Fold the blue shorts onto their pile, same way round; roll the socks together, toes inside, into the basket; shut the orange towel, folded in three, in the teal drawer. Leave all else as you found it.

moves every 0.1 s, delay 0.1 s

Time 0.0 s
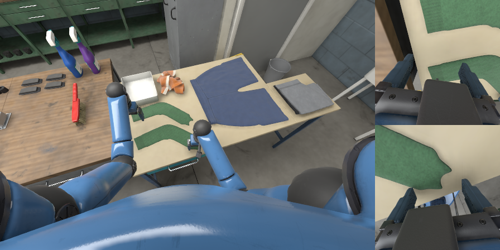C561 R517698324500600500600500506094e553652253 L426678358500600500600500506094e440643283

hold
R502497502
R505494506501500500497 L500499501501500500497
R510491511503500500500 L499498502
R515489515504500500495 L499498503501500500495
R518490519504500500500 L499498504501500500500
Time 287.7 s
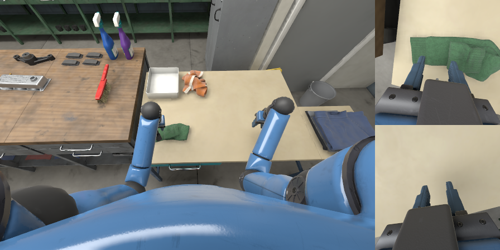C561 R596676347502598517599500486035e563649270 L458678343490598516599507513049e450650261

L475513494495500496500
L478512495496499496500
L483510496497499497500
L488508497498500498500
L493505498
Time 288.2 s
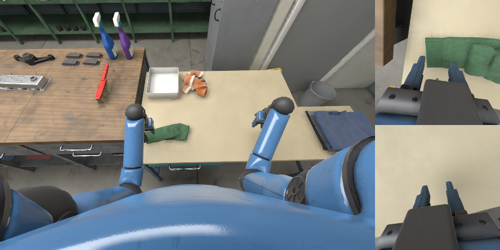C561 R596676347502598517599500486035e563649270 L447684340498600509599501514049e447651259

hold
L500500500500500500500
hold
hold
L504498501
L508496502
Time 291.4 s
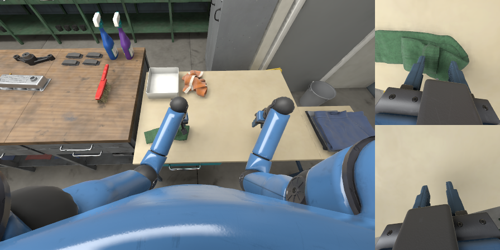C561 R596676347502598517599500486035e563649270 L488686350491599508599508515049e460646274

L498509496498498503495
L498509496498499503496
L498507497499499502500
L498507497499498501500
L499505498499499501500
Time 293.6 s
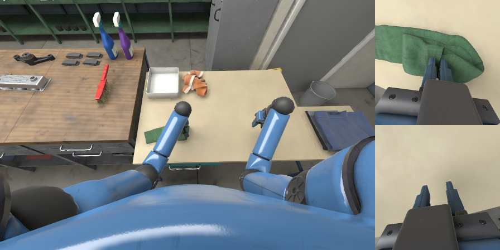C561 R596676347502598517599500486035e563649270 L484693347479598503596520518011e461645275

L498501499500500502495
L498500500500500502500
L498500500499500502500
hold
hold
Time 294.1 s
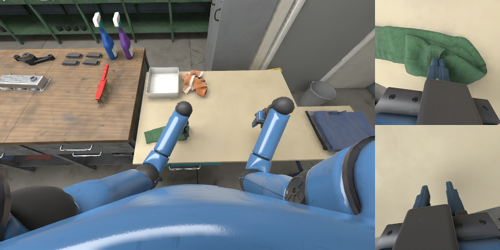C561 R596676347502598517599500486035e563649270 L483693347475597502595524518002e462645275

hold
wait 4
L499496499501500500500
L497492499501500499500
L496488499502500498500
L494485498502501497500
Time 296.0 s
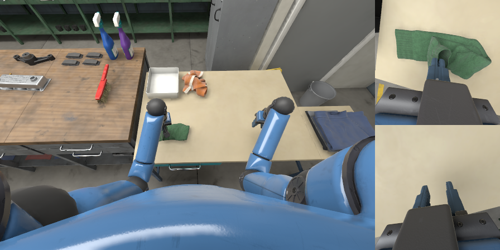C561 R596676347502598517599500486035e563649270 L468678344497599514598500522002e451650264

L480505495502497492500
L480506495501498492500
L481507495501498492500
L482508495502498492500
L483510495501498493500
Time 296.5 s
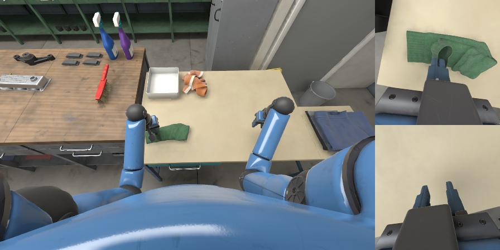C561 R596676347502598517599500486035e563649270 L456680341512598517595484526002e447651257

L485512496500499495500
L486514496499499495500
L486516496499499495500
L488516496499499496500
L490514497500499497500
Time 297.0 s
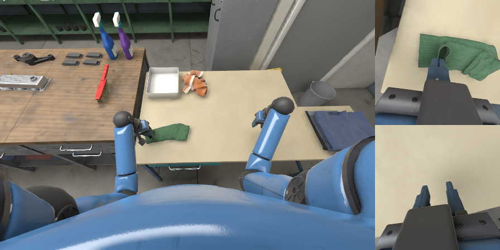C561 R596676347502598517599500486035e563649270 L448688339523596517592473528002e445652253

L493511498500500498500
L495508498500500498500
hold
hold
hold
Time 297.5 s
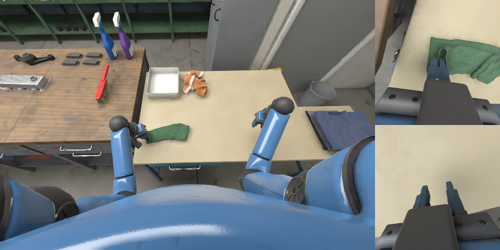C561 R596676347502598517599500486035e563649270 L444693338527595517591469529002e445652251

L500500500500500500510
L500500500500500500505
L500500500500500500508
hold
hold
hold
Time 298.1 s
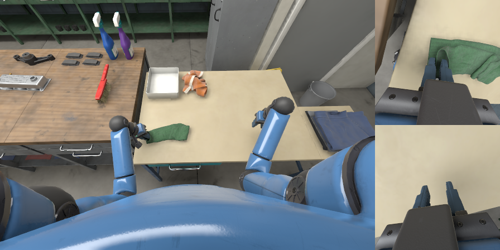C561 R596676347502598517599500486035e563649270 L444693338527595517591469529012e445652251

L499498500500500500513
L497496499
L496493499500500500505
L495491499
L495490499500500500507
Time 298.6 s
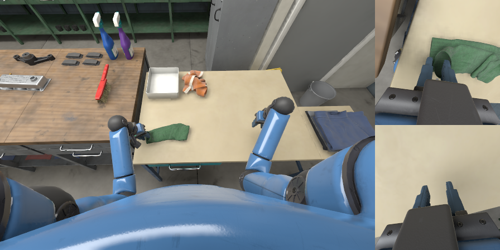C561 R596676347502598517599500486035e563649270 L443692338527595517591469529022e445652252

L496491499
L497493500499500501508
L499497500498501503500
L501500501497501505509
L504501502497501507500
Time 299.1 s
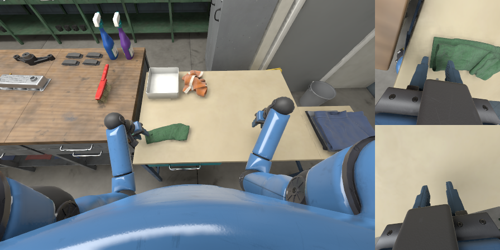C561 R596676347502598517599500486035e563649270 L441688338525596515592472529037e444651253

L506501502497502507507
L507502502497502506500
L507503502498501505503
L506502502498501504500
L504501501
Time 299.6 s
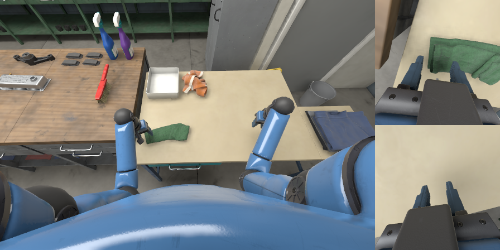C561 R596676347502598517599500486035e563649270 L444689339514599510595484527056e445651256

hold
hold
hold
L500502500
L500503500
L500505500500500501500
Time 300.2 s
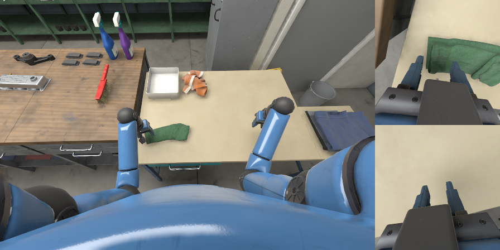C561 R596676347502598517599500486035e563649270 L445690339512599508595486527056e445651257

L500507500499500501500
L500509500499500501500
L500509500499500501500
L500509499499500501500
L499508500
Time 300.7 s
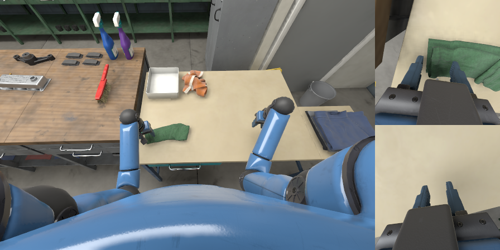C561 R596676347502598517599500486035e563649270 L446694339510599507596488527056e445651257

L500506500500500501500
L500503500
hold
hold
L500500499
L500501500
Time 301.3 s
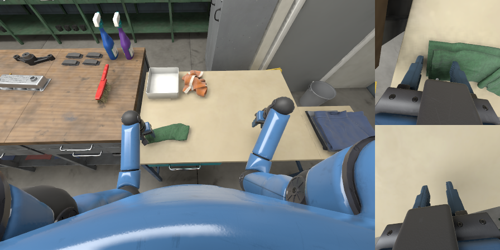C561 R596676347502598517599500486035e563649270 L445697339509599507596489527056e445651257

L500502500
L500503500
L501503500
L501502500
L501503500
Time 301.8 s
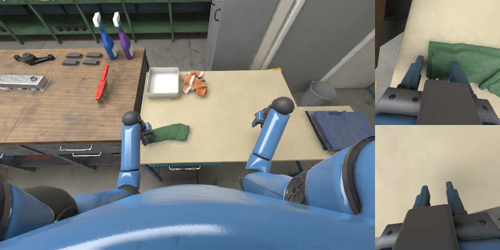C561 R596676347502598517599500486035e563649270 L445698339509599506596490527056e445651257

hold
L501502500500500499494
hold
L502502500500500499487
L503502500
L503502500500500499481
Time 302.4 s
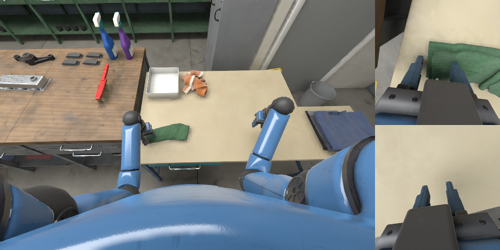C561 R596676347502598517599500486035e563649270 L446698339509599506596490527050e446651257

L503502501
L503501501500500500490
L504502501501500499490
L502501500500500499496
L502502500500500500500
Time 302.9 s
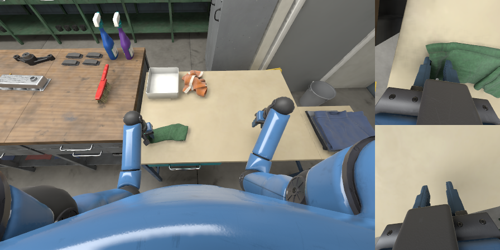C561 R596676347502598517599500486035e563649270 L447698339509599506596489527028e446651257

L502502500500500500490
L503502500
L503502500500500500490
L502503500500500500491
L501503500
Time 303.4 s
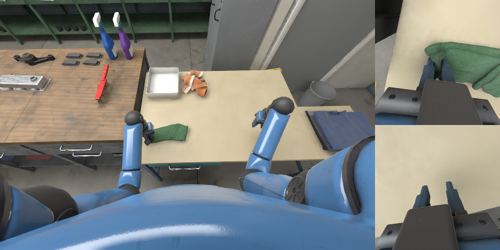C561 R596676347502598517599500486035e563649270 L448698340509599506596490527011e446651257

L500503500500500500497
L501503500500500500495
L501503499
L501503499
hold
L501504499
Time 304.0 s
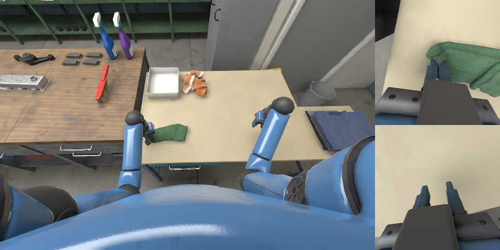C561 R596676347502598517599500486035e563649270 L449698340509599507596489527006e446651257

hold
L501503499
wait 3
R500499500501498500503 L501500500
R499498500501496499511 L503496501501500499500
R498497500502493498500 L505490502502500499500
R498496500503490497521 L506485503503501498500
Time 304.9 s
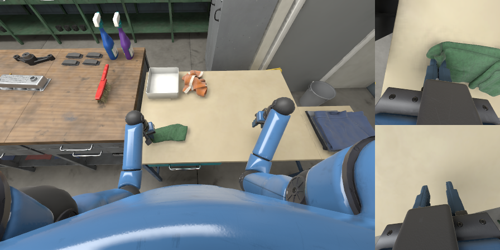C561 R596676347502598518599500489035e563649270 L450697340510599507596489527006e446651257

R498496499503488497500 L508482503504501498500
R497496499504487497514 L509480503504501498500
R497496500504487496500 L510479504504501497500
R497496501504486496500 L510480504504501497500
R496496500503486495500 L510481504503501497500
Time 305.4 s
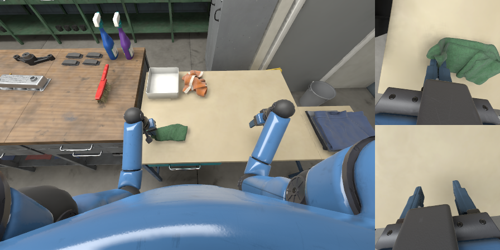C561 R595674347504597525599493512060e562650266 L454687342514598514596483524006e446651257

R496496500503486495500 L511481504503501496500
R496495501503486495500 L511481504503501496500
R496496500503487495500 L511482504504501497500
R495496500503487495500 L511482505504500497500
R495496500503486495500 L511482504503500496500
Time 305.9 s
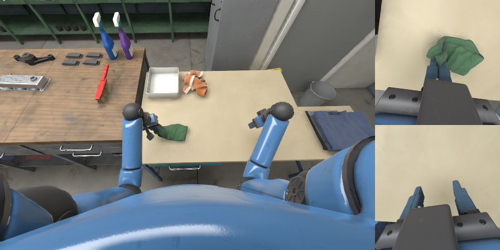C561 R593671347505595532591483537060e560651263 L460677344520596520595476520006e447651258

R494496500503486495500 L511483504503501496500
R494496501503487496500 L511484504503501497500
R495496501502488496500 L511485504503501497500
R496497500502489496500 L510487503503501497500
R496498500502492497500 L507491502502500498500
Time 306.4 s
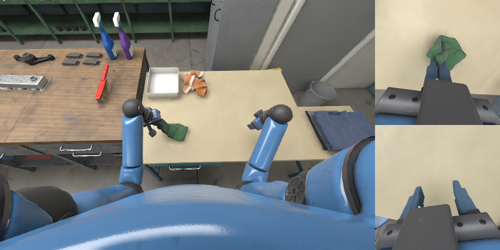C561 R590669348505592538577473557060e558651260 L466668346526593525593469518006e447650261

R497498500501495498500 L505494502502500498500
R499499500501497499500 L502496501
R500500500
L500500500
hold
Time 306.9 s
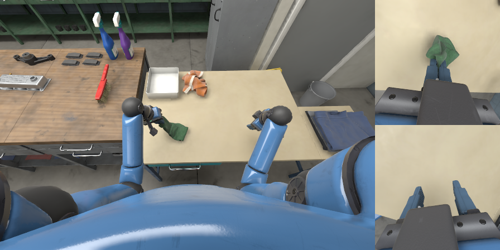C561 R589669348504591541570468564060e558651258 L469665347529592528593466517006e447650261

hold
R499499500500498499500 L502496500500500499500
R498498500501496498500 L504492501501500498500
R496498499502493496500 L506488503502501497500
R495497499503490495500 L508485504502501497500
R494496500503488493500 L510481504502500496500
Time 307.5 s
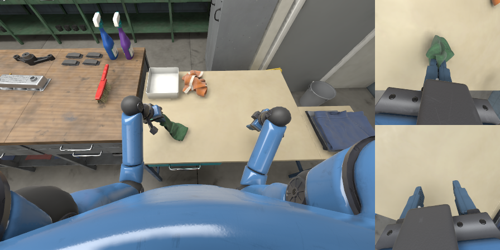C561 R587668347505590543563464569060e557652257 L471661348532590529592463515006e447650263

R494496500503487492500 L512478505503500495500
R493496500504486492500 L512478505503500495500
R492495500504486493500 L512478506503500494500
R491496500503486493500 L513477506503501494500
R491496500504486492500 L513478506503501495500
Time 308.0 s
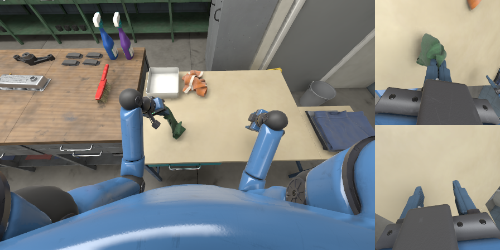C561 R583666348505586550538452579060e555652252 L477649351540585534588454513006e448649268

R491496500504486492500 L514478507503500495500
R491495500504486492500 L514478507503500495500
R491495500504486493500 L514477507503501495500
R491496499503487493500 L514478507503501494500
R491496499504487492500 L514478507503500494500
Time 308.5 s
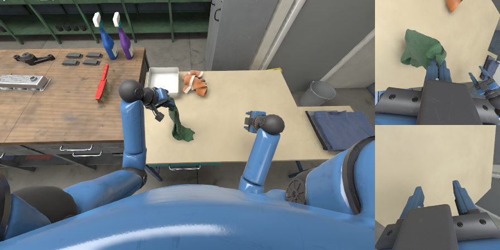C561 R578663348503582557508443582060e553652247 L485636355548579538583445509006e450646275

R490495500504487491500 L514478507502500495500
R489495500504487490500 L515477507502501495500
R490495500504488490500 L515477508501501494500
R490496499504488490500 L516477508501500494500
R489496499503488490500 L516477509501500494500
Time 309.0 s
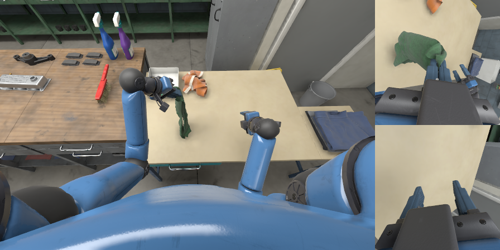C561 R573661347503577564477439576060e552651242 L493624359556572540577436507006e452643283

R488495499503488490500 L516477509501501494500
R488495500504488490500 L517477509502501494500
R488496500504488489500 L517478509502501495490
R488496499504488489500 L517478509501501495500
R488495499504488490500 L517477509501501494500
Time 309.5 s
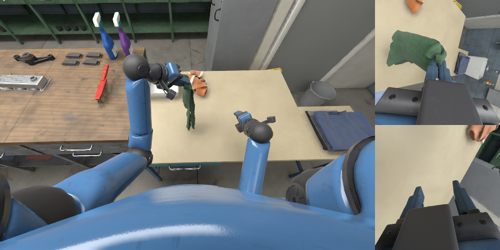C561 R566659347503572569448442563060e551651236 L503612364564565540570429504006e455638292

R488495500504488490500 L517478509501500494500
R487496499504488490500 L517478510501500494500
R487496499504489490500 L518478510502501494500
R487495500504489489500 L518479509502501495500
R487495500504489488500 L517479508501500495500
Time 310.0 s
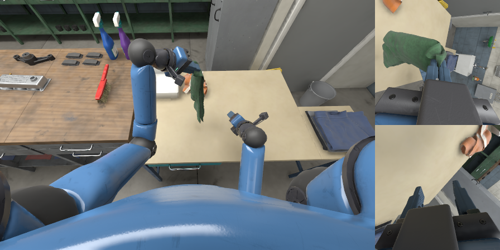C561 R559656347501566575425451545060e552650230 L513600369571557541562422502006e459632300

R488496499504490488500 L517479509500499495500
R487496499505490488500 L518480509500499496500
R487496499505490488500 L519480509501500496500
R487496499504490488500 L519480509501500496500
R487496499504491488500 L518480509501500496500
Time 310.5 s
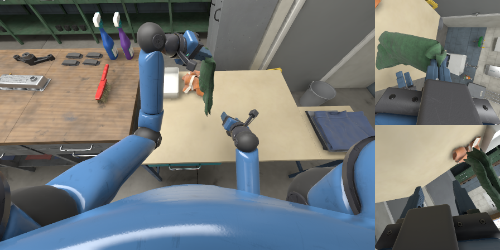C561 R552654347501560580409468525060e555649226 L523588374575551541556417501005e465625306

R487496500504491488500 L518481509501499496500
R486496500504490488500 L519481509500499496500
R486496499504490488500 L519481508500500495500
R488497499504491489500 L517483507501500496500
R489497500504492491500 L515486507501500497500
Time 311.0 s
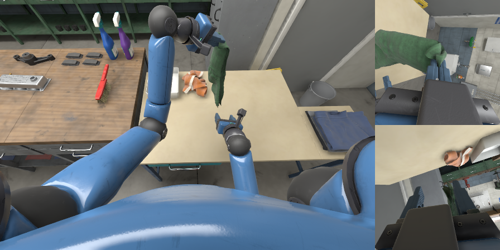C561 R544652347499553585401490506060e559648223 L533578379578546542550413501005e471618311

R491498500503494493500 L511489505500500497500
R494498499502496495500 L507492503
L504495502
R499499500
hold
